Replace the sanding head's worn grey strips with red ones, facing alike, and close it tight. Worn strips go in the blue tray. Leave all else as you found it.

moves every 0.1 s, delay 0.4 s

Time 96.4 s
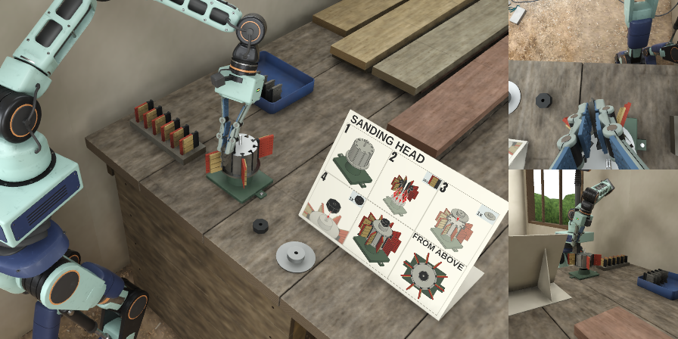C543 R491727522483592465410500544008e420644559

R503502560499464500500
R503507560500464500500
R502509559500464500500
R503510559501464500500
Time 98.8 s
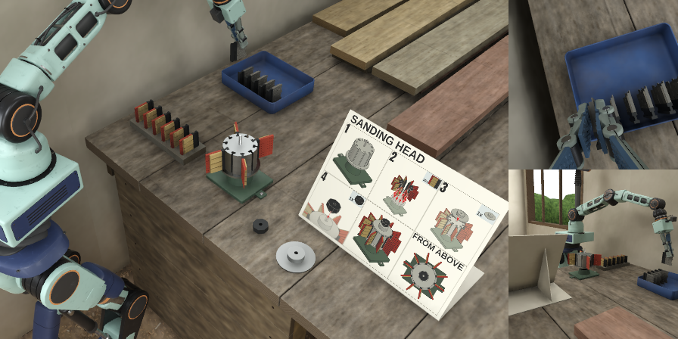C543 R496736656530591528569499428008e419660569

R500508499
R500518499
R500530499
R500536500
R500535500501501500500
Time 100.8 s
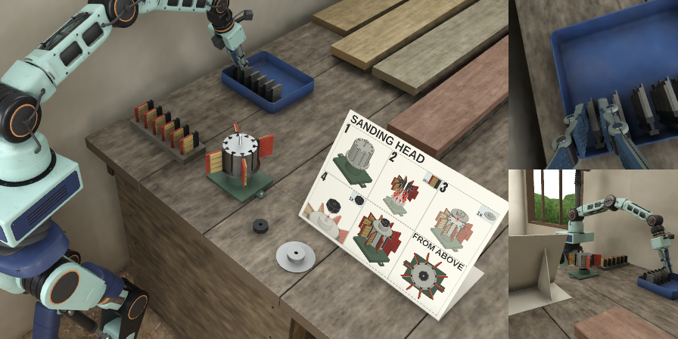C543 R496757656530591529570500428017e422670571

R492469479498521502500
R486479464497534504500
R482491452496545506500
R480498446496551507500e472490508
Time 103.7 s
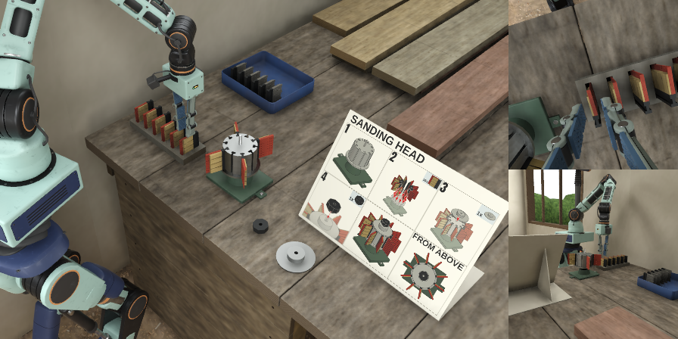C543 R462748562500600500429500571026e390630561

R499515499
R500508500
R500502500
hold
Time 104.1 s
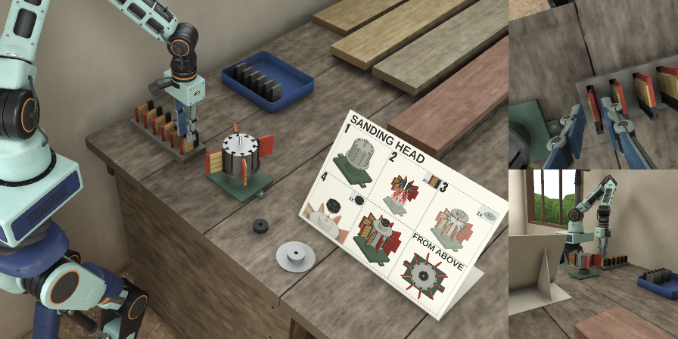C543 R462754561499600500428499569026e393633563

hold
R500492500
R500481500
R501464500
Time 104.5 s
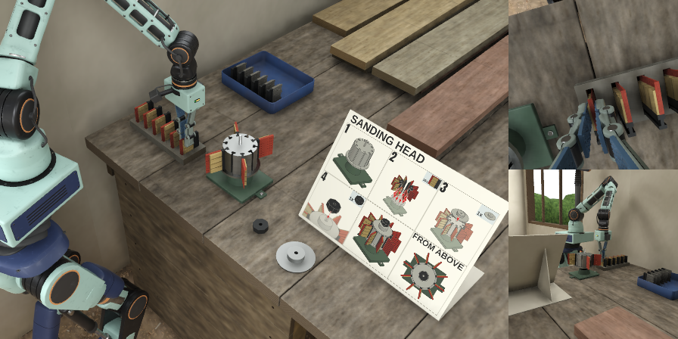C543 R462758561499600500428500569008e395635564

R501452501500498500500
R502448500500487500500
R503453497500475500500
R505465495500463500500
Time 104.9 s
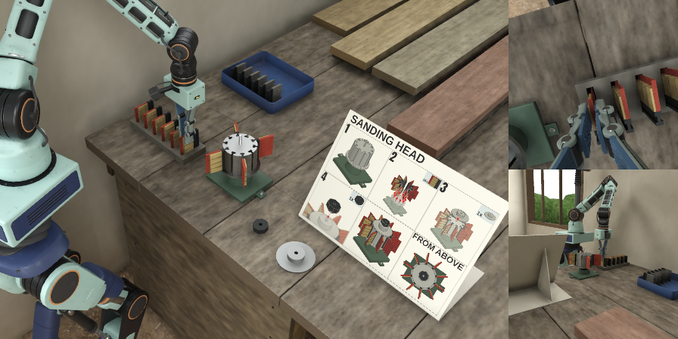C543 R462754561500600500428500569008e393632562

R506477494500454500500
R506487494500452500500e509488480
R506491494500451500500e510490482
R506494493500451500500e511491482
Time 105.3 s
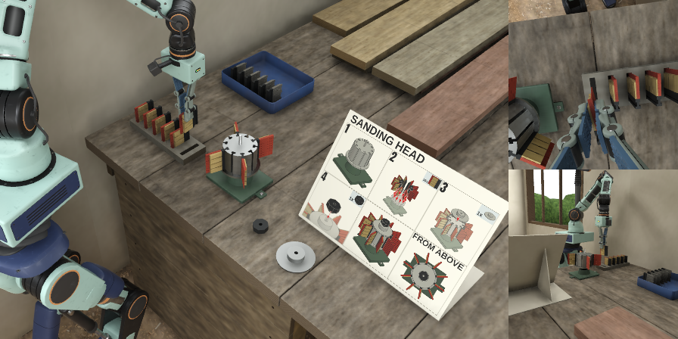C543 R463734561500600501416500555008e387622553

R506494493501451500500e511492482
R506494494501451500500
R506495494501451500500
R506495494501451500500
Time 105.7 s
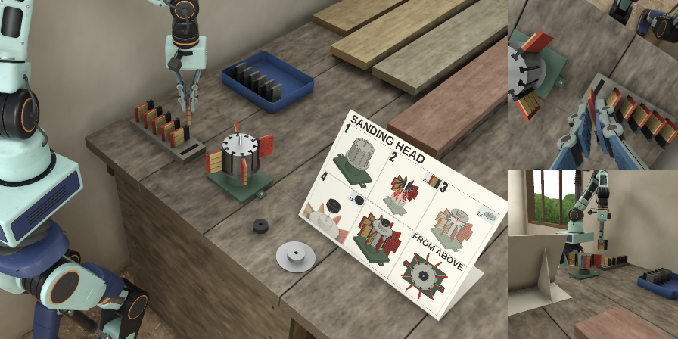C543 R465727558500600500401500487008e390616543

R506495494501450500500
R506495494501451500500
R506495494501451500500
R506495493501451500500
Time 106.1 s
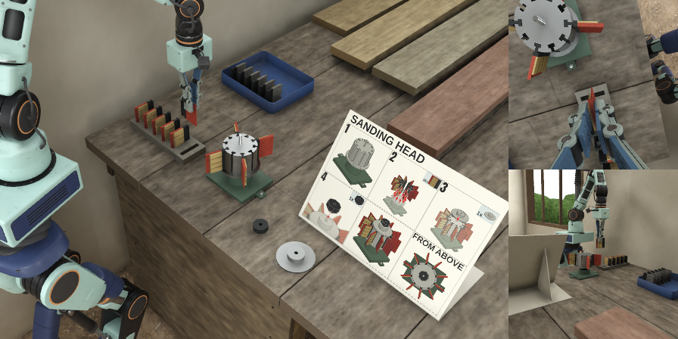C543 R468725555500600500435500424008e394612536

R506495493501451500500
R506495494500451500500
R506495494500451500500
R506495494501450500500
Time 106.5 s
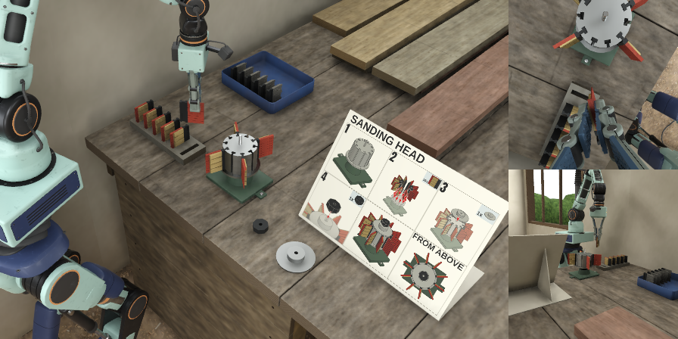C543 R471723552500600500503500400008e398611529

R506495494501451500500
R506495494501451500500
R506495494501450500500e503500494
R506495493501450500500e503500495
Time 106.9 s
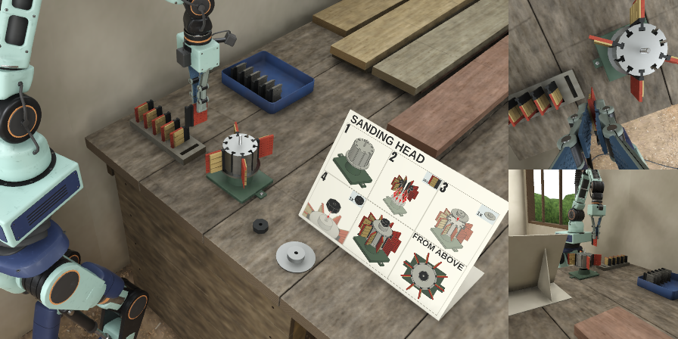C543 R473720550500600499569500428008e401610524

R506495493501452499500
R506495494501451499500
R506495494501451500500
R506496494501450500500
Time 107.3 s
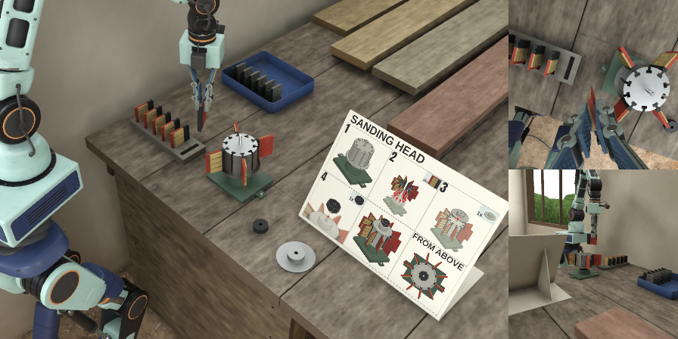C543 R476718547500600500600500494008e403609521

R506499493501451500500
R506506494501456499500
R505514495501462499500
R503517497500476500500
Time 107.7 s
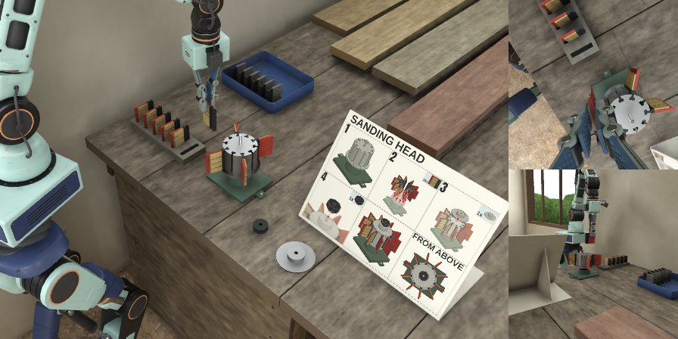C543 R478716544500600500579500562008e405609518

R501516498500490500500
R499510500
hold
hold
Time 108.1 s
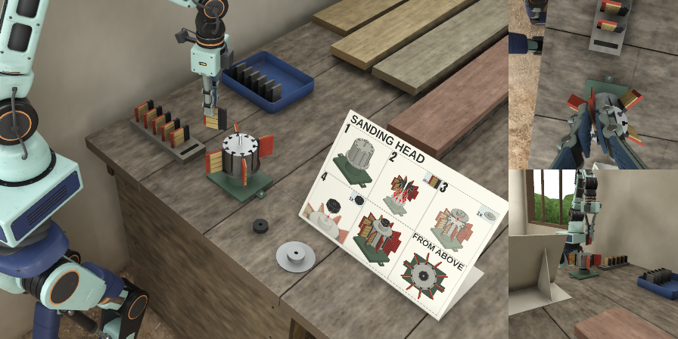C543 R481718542500600500524500597008e408609515

hold
R501505499500499501500
R501510498
R501513499
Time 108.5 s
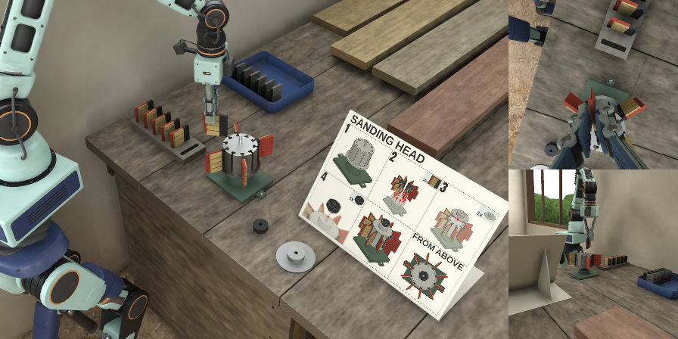C543 R481723541500600500515500599008e410610516

R501512499501500500500
R501510499
R500508499
hold
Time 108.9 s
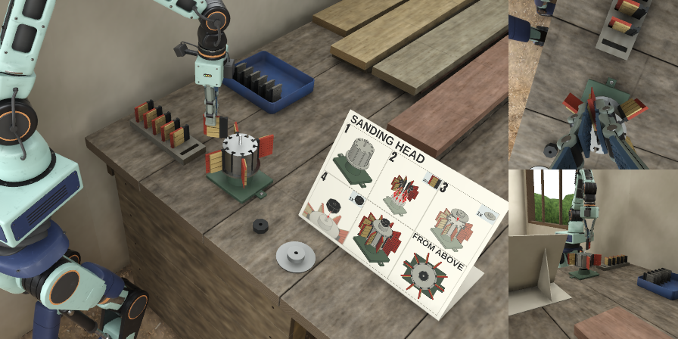C543 R481725541499600500514500599008e411611516

hold
hold
hold
hold
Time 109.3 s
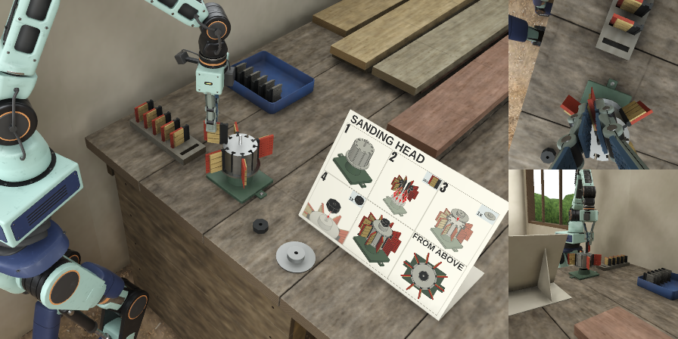C543 R481729541499600501514499599008e413612517

R500507500
R500514500
R500521500
R500524500
R500524500
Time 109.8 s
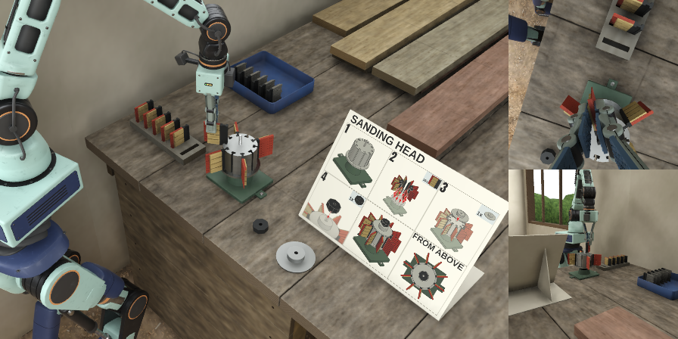C543 R481730541499600501514500599008e413612517

R501520500e508507508
R501514499
R501509500500500500514
hold
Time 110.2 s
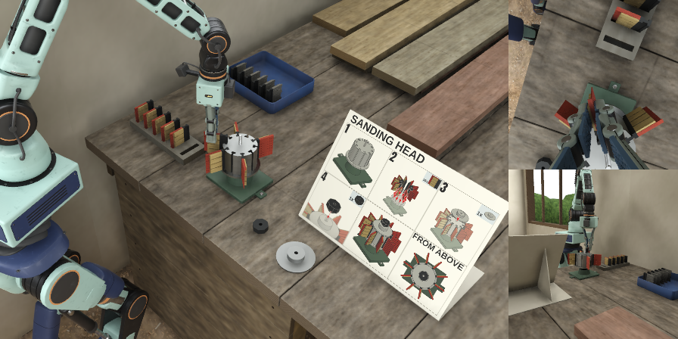C543 R481739541499600500514500599008e417615519

hold
hold
R500499500
hold
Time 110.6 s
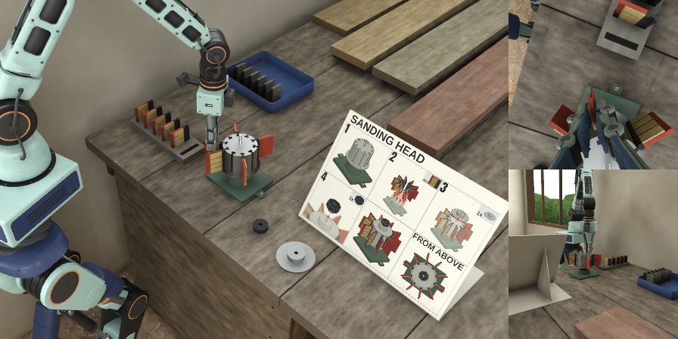C543 R482745541499600500514500599014e420617521

hold
R500496500
R500491500
R500483500
R499477500500502500504
R498473502500512500500
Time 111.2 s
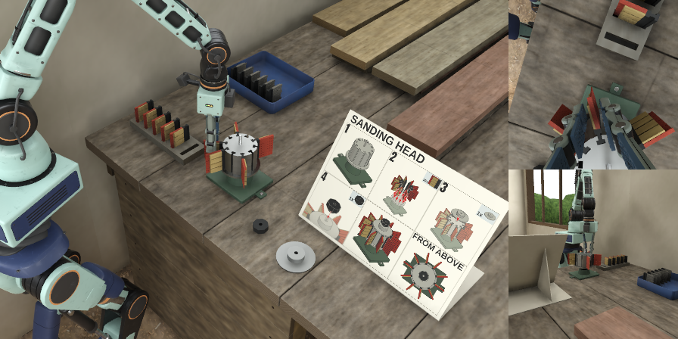C543 R482745541499600500514500599022e420617521

R496472505499524500500
R494481507499537501500
R492493508499545501500
R491501509499549501500
